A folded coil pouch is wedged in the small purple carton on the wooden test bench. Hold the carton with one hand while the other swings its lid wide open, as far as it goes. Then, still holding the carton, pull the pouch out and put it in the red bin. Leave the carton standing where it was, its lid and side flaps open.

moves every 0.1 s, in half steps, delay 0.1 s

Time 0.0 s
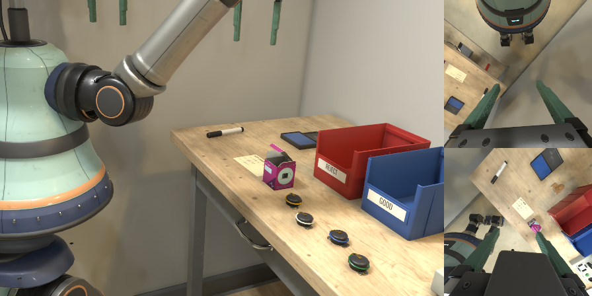C521 R522539526499600500594501466080e500504462 L426536555500600500406500535080e359499543

hold
L503502499498498499500
R501502498500498500500e508506498 L506508497497496498500
R502506497500496500500e512510495 L514516492491492495500
R505512496500496500500 L523526488488486493500e501518526
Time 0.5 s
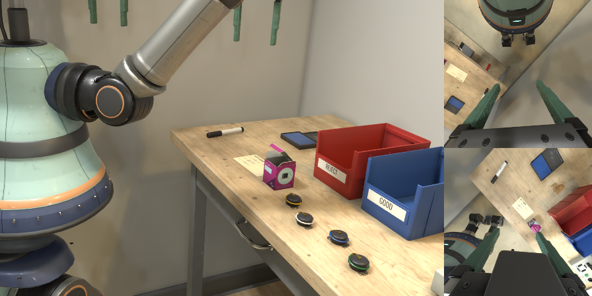C521 R522539525499600500594501467080e500504462 L427537554501600498406502533080e359499543

R507514492500494500500 L532536484483480490500e503524536
R508518491500490500500 L539542480479476488500e501528539
R510522487500488500500 L541544477477474487500e500536548
R511526485500488500500 L542544478477474487500e501544551
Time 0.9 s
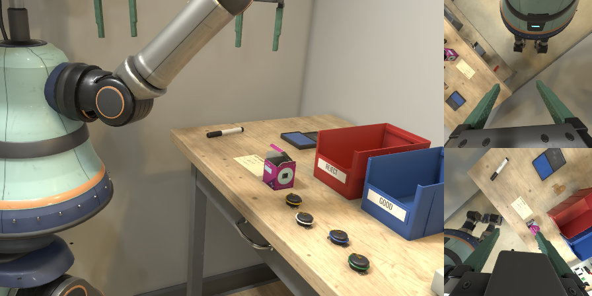C521 R523542523499600500596501473080e503506460 L435545550510598485402512517080e360503550

R512528484500486500500 L541542480477474487500e499548550
R513530482500484500500 L541542480477476487500e500550548
R514532480500484500500 L541542480477476487500e498546540
R514534480500484500500 L541542480477474487500
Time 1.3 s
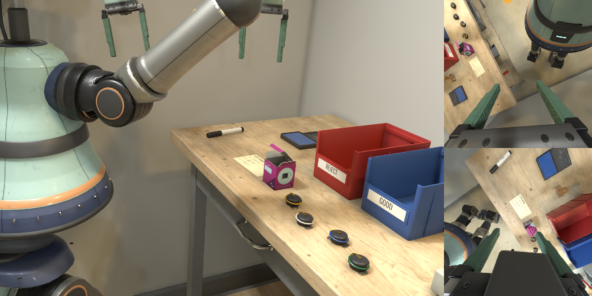C521 R526549520499600500599501484080e506511455 L444554546523593472403522495080e360514561

R514532480500482500500 L541542480477474487500
R513532482500482500500e512520479 L540540481477476487500
R513534482498484499500e508518477 L540540481477476487500
R514534480498484499500e507518479 L541540480479474488500
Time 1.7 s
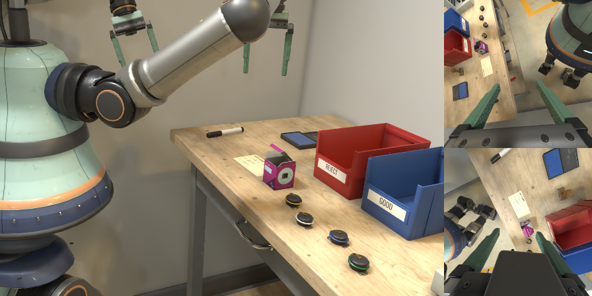C521 R529556516499600500600501497080e510516450 L453563541538585462408528472080e359521566

R514534480500482500500e503516479 L541542480479474488500
R515536478500482500500e504518477 L543544481477474487500
R514534480500482500500e510526478 L544542483477474485500
R515534481500482500500e514532480 L543540485478474485500
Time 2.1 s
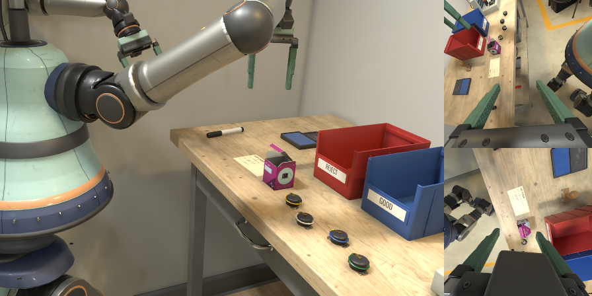C521 R531564511499600500600501510080e511520445 L462572537553574458419530450080e359527570

R515534481500484500500e509526480 L541540484477474487500
R514532480498484499500e498512478 L540538481477476487500
R511532481498484499500e499512481 L539540483477476487500
R514532480501484498500e504522481 L540540486477474487500
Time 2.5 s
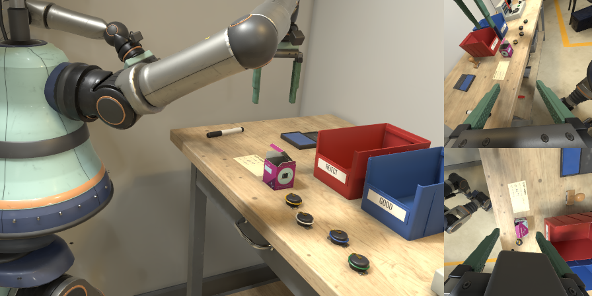C521 R534571507500600500597500523080e513525441 L471581533567561458433527431080e360532572

R515534481500482500500 L543540485479474488500
R515534481500482500500 L541540484479474488500
R513532482500484500500 L540538486478474485500
R510528483500486500500 L540538486478474485500
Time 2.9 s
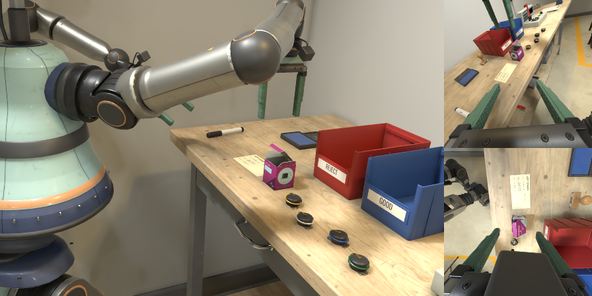C521 R537579503499600500594500535080e514531437 L480590530580547463450519416080e366536572

R511526485498488499500 L542538487477474487500
R510524487498490499500 L541538489477474487500
R507520488500490500500 L538538489479476488500
R506514490500492500500 L533534491484478488500e540544490
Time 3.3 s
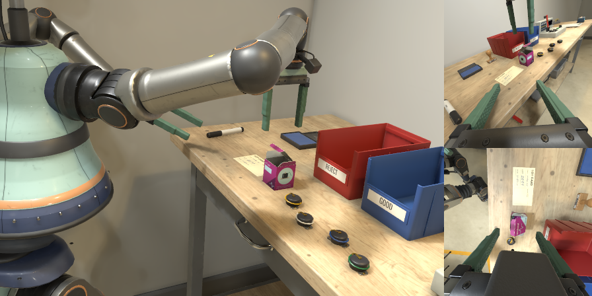C521 R540584500500600500590500544080e514535434 L489599527590533472468507405080e377539569

R504508493500496500500 L523524492487484490500e525542496
R502506497500498500500 L514516496491490495500e515530497
R501504498500498500500 L508508498495494497500
hold
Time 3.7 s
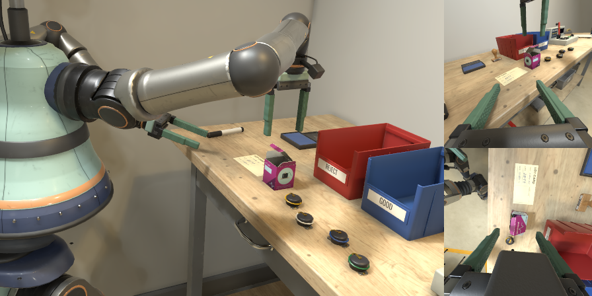C521 R540586498500600500588500547080e514535433 L493603526594526480479500402080e383548567

hold
R500500500500500500497
R500508500 L500500500
R500518500500502500497
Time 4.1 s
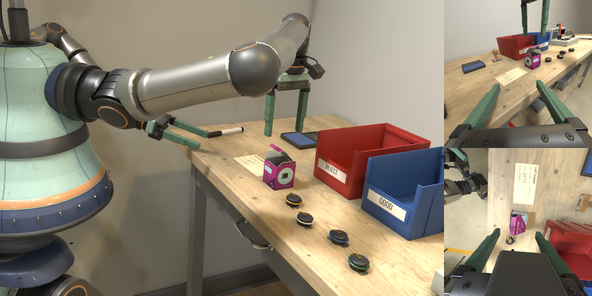C521 R540586498500600500588500547077e514536432 L493603525595526480479500402080e384549567

R501536503
R501552503500502500497
R499562502500502500500
R499564502500504500497
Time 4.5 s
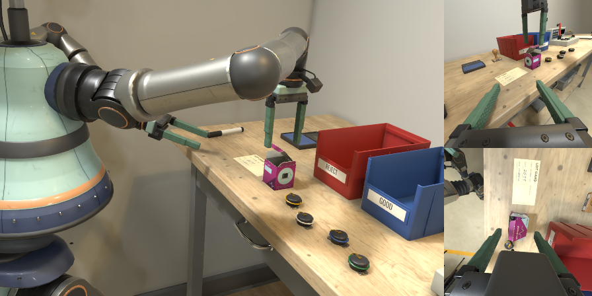C521 R540595499500600500589500546072e514537432 L493603525595526480479500402080e384549567

R500558500
R500550500500502500500
R500540500
R500530500
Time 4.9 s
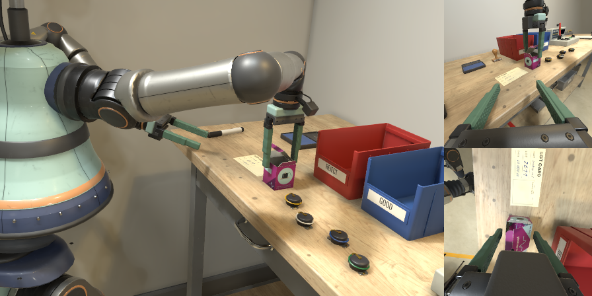C521 R540608499500600500590500544069e515539432 L493603525595526480479500402080e384549567

R500520500
R500512500
hold
hold
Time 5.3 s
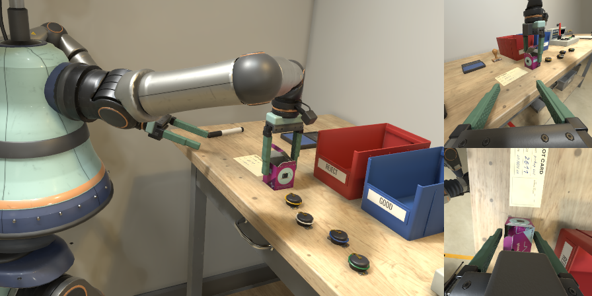C521 R540612499500600500590500544069e515539433 L493603525595526480479500402080e384549567

R499500502500500500497
hold
hold
R500500500500500500497
hold
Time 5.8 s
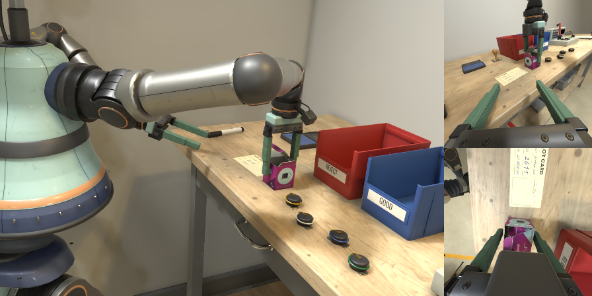C521 R540612499500600500590500544066e515539433 L493603525595526480479500402080e384549567

R500500500500500500497
hold
R500498500500500500497
hold
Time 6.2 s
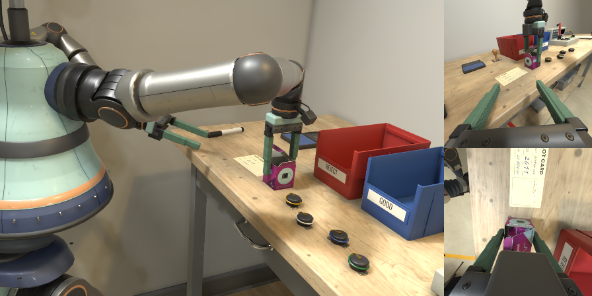C521 R540612499500600500590500544060e515539433 L493603525595526480479500402080e384549567

R502500501500500500497
hold
R500500500500500500497
hold
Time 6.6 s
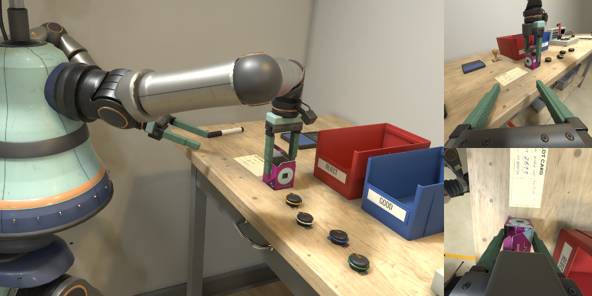C521 R540611499500600500590501544054e515540433 L493603525595526480479500402080e384549567

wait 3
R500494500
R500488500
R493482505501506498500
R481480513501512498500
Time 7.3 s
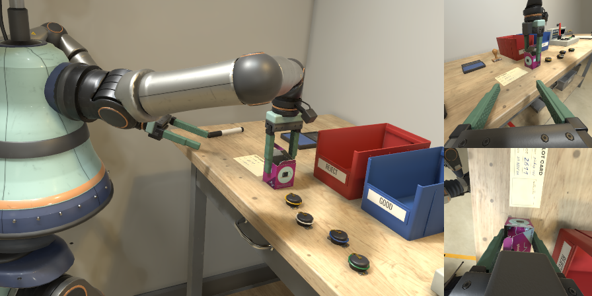C521 R540610499500600500590500544054e515539433 L493603525595526480479500402080e384549567

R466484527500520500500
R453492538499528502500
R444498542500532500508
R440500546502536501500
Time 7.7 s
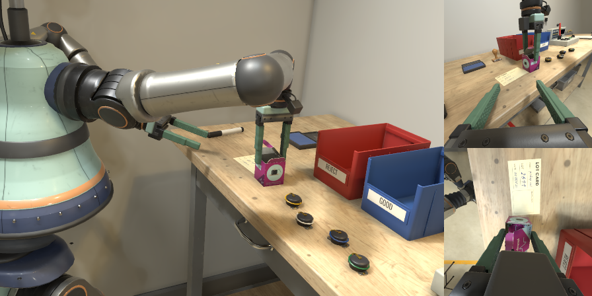C521 R533607504500600500595500530055e517541435 L493603525595526480479500402080e384549567

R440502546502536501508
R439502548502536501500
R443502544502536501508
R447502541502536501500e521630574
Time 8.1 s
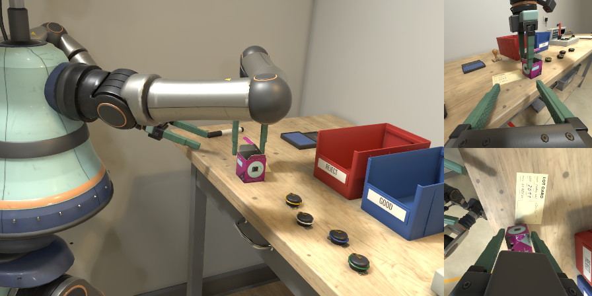C521 R520607514500600500600500505058e523553443 L493603525595526480479500402080e384549567

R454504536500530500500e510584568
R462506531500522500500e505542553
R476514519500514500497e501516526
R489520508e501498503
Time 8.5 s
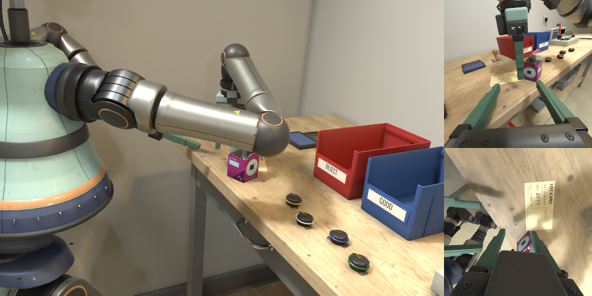C521 R509608522500600500598500482056e525572457 L493603525595526480479500402080e384549567

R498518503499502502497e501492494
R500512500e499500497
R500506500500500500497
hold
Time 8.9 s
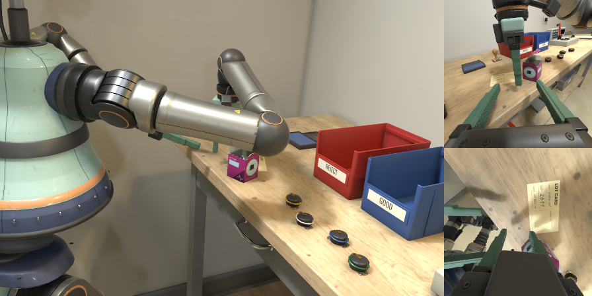C521 R508611523500600500598500479050e526572457 L493603525595526480479500402080e384549567

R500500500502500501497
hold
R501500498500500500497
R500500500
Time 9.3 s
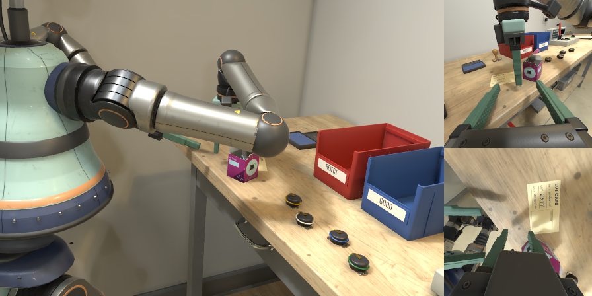C521 R508611523500600500598500479044e525572457 L493603525595526480479500402080e384549567

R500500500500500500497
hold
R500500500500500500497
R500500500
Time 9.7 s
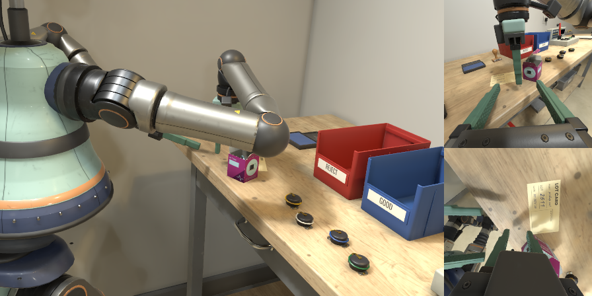C521 R508611523500600500598500479038e525572457 L493603525595526480479500402080e384549567

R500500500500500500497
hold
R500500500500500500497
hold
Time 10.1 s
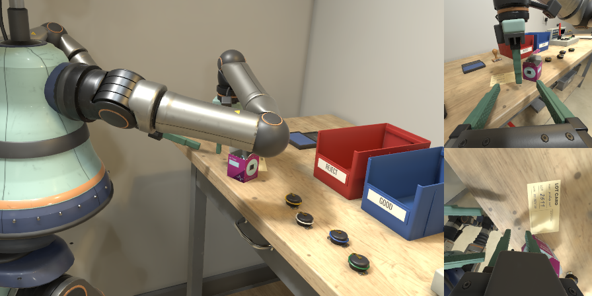C521 R508611523500600500598500479032e525572457 L493603525595526480479500402080e384549567

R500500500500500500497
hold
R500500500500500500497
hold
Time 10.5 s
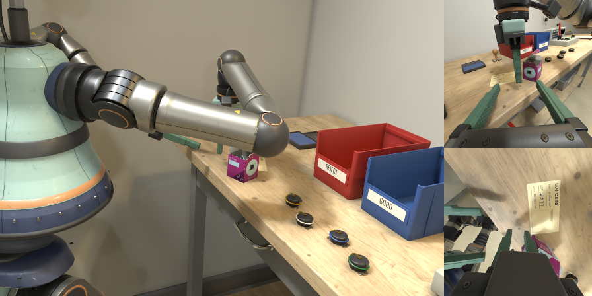C521 R508611523500600500598500479026e525572457 L493603525595526480479500402080e384549567

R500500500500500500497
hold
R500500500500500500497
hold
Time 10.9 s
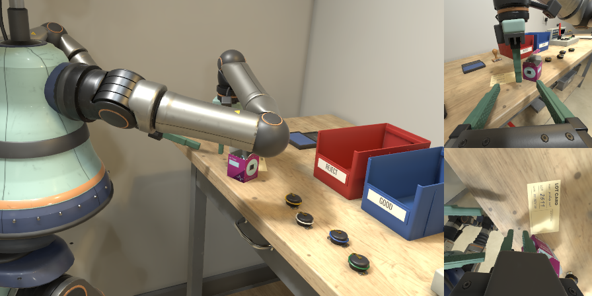C521 R508611523500600500598500479020e525572457 L493603525595526480479500402080e384549567

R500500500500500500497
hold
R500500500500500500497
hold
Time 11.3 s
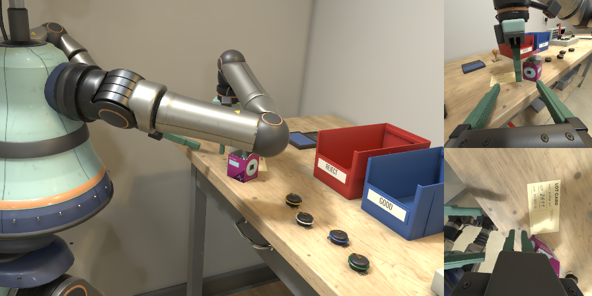C521 R508611523500600500598500479014e525572457 L493603525595526480479500402080e384549567

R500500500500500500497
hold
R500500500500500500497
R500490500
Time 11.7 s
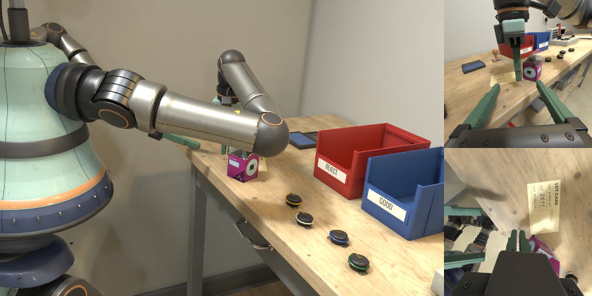C521 R508611523500600500598500479005e525572457 L493603525595526480479500402080e384549567

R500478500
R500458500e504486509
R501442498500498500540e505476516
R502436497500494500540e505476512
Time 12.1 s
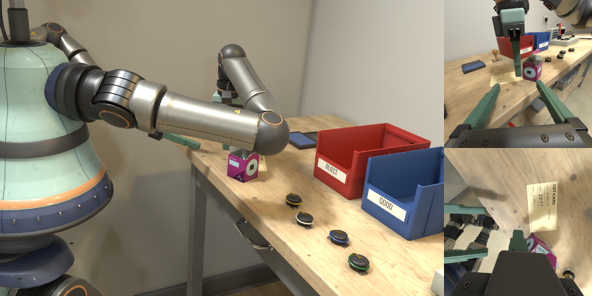C521 R508606523500600500598500480000e526571458 L493603525595526480479500402080e384549567

R503436495500486500540e505468507
R506448490500476500540e503462499
R509458484500470500540e501466487
R509472484500468500540e498472483 Le501498498
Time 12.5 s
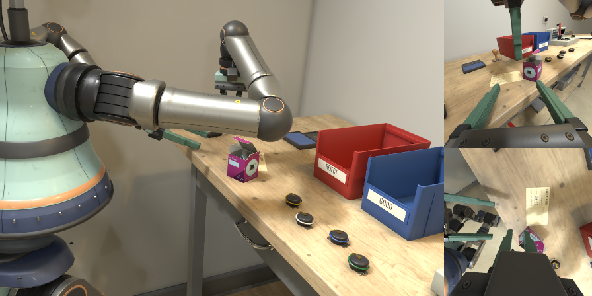C521 R509593522500600501600500490028e527564460 L493603525595526480479500402080e384549567

R512482484500466500540e497480480
R513490482498466499535e496494482
R511496481498466499500e496494479
R511498481500466500500
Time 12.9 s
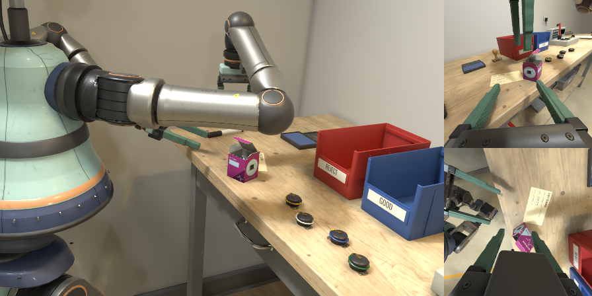C521 R511588518500600500599500516064e526560455 L493603525595526480479500402080e384549567

R511496481500466500500
R514496480500464500500
R514498480498464499500
R514498480498466499500
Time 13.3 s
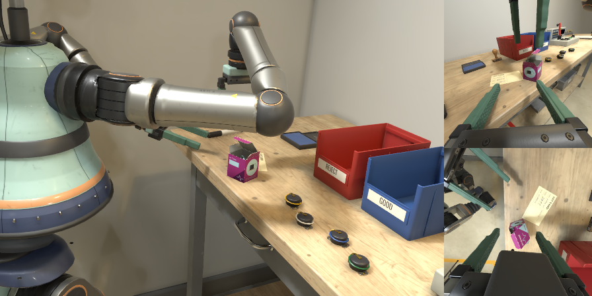C521 R514588514500600500591500541080e525559450 L493603525595526480479500402080e384549567

R512496479500466500500
R511496481500468500500
R511498481498470499500
R510498487498476499500
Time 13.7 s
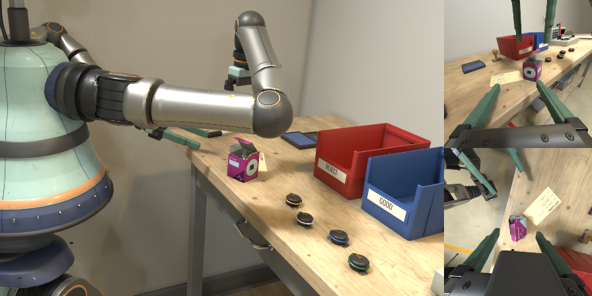C521 R517587509500600500578500563080e524558445 L493603525595526480479500402080e384549567

R508498491500484500500
R503498495500492500500
hold
hold
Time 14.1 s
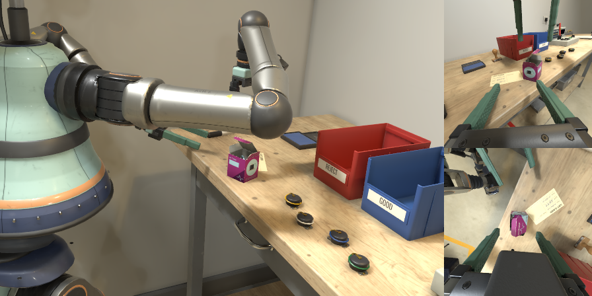C521 R518587507500600500569500573080e523558443 L493603525595526480479500402080e384549567

R499508502500500500497
R500520500
R502536501500498500497
R502548501
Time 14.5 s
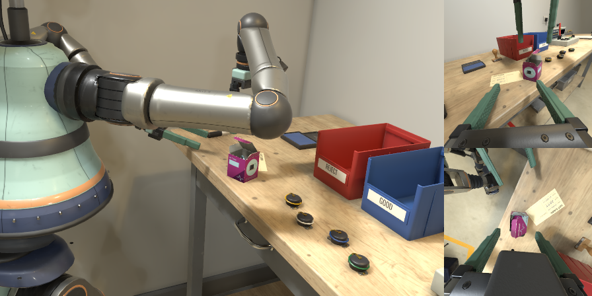C521 R518589507500600499569501573077e523557442 L493603525595526480479500402080e384549567

R501558503501500498497
R502564501500500500500
R502558501500498500497
R502548501
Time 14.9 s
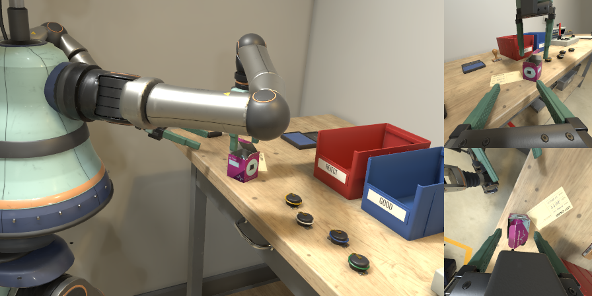C521 R518601507500600499568500573071e521556438 L493603525595526480479500402080e384549567

R499538502
R500530500
R500520500
R500512500
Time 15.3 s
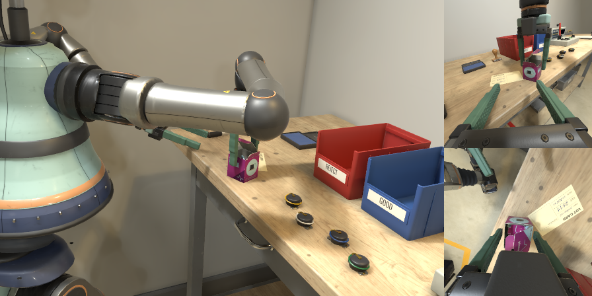C521 R518610508500600500568500574068e520556436 L493603525595526480479500402080e384549567

hold
hold
R500500500500500500497
hold
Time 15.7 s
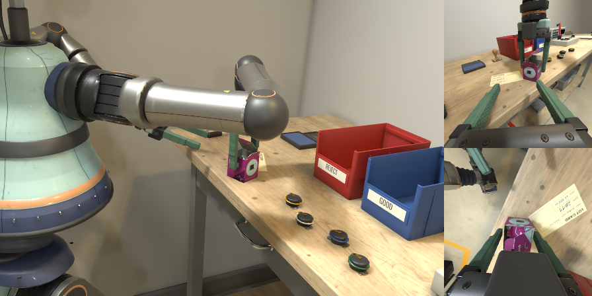C521 R518612508500600500568500574068e520556436 L493603525595526480479500402080e384549567

hold
R500500500500500500497
hold
R500500500500500500497
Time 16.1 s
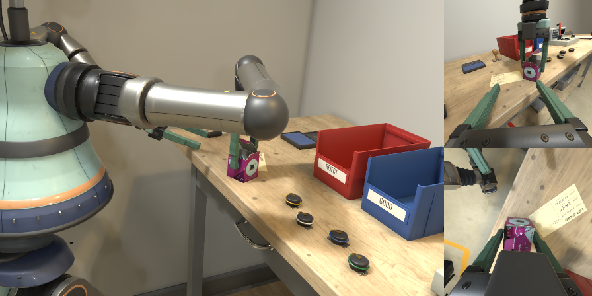C521 R518612508500600500568500574062e520556436 L493603525595526480479500402080e384549567

hold
R500500500500500500497
hold
R500500500500500500497
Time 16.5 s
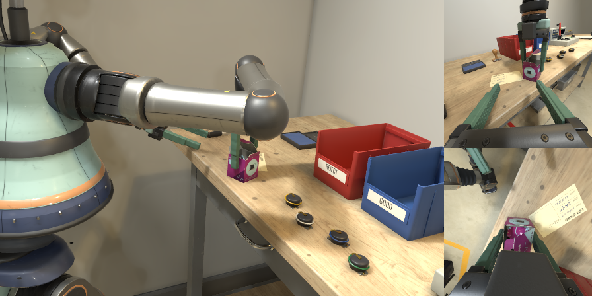C521 R518612507500600500568500574056e520556436 L493603525595526480479500402080e384549567

hold
R500500500500500500497
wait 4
R500494500
R499486502502502501500
R497482505502508501500
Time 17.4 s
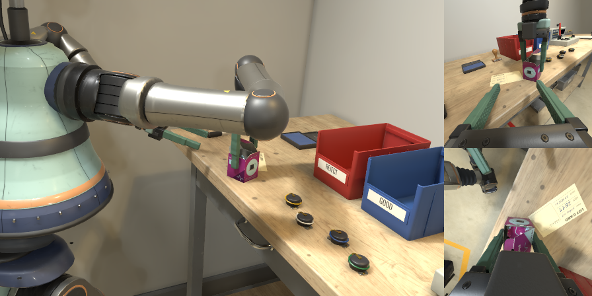C521 R518611507500600499568500574054e520556436 L493603525595526480479500402080e384549567

R496482507500516500500
R491488511500524500500
R488496514500532500500
R487500515500536500500
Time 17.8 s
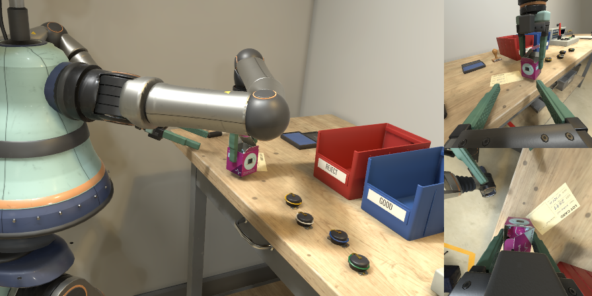C521 R517608509500600500576500565054e521556438 L493603525595526480479500402080e384549567

R487500518500538500500
R487500518500536500500
R487500515500536500500
R486500517500536500500
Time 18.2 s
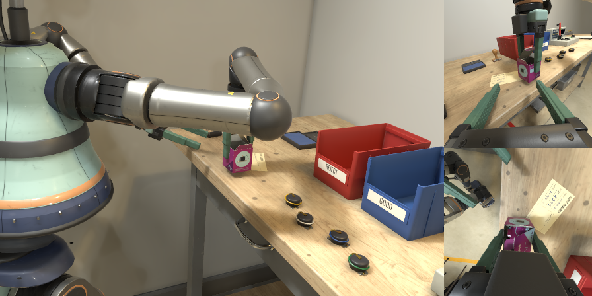C521 R514608513500600500591500542054e523558443 L493603525595526480479500402080e384549567

R486500517502536501500
R487500518502536501500
R488500516500536500500
R486500517500538500500
